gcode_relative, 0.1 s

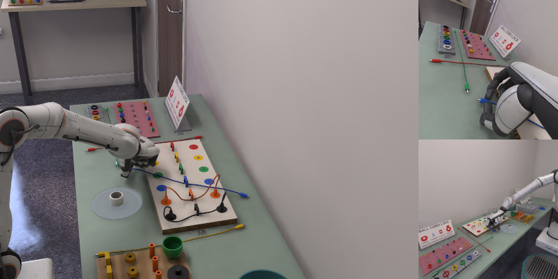R 455 448 19, -12 22 -97, 61 79 10, 0, tips 24 52 154, 29 78 156, 9 62 95, -14 58 85, -30 58 77. Base. Camera 309 -915 1002, 25 81 -53, 96 -27 4

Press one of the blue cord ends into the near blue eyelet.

G91 G1 X1.6 Y-2.4 Z2.6 A-1.1 B-0.6 C-1.4 S0.4
M100 (middle) 0.0 0.1 -1.1
M100 (ring) -0.9 0.5 -1.2
M100 (little) -0.1 0.7 -1.9
